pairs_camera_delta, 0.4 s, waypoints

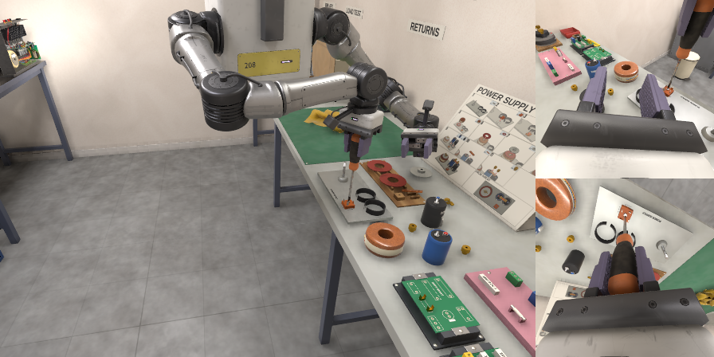R 229 -78 868, 1 86 52, -70 -36 62, 29. L 404 -77 923, -50 46 -74, -85 -8 53, 46. Base. Camera 1429, 0 -85 -52

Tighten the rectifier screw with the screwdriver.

R: position x=+0 y=+0 z=-1 rotation rx=+0.0 ry=-45.9 rz=-27.9 grip=-29 | L: position x=+0 y=+0 z=+0 rotation rx=-0.1 ry=+0.0 rz=+0.0 | base forward=+0 left=+0 turn_left=+0.0
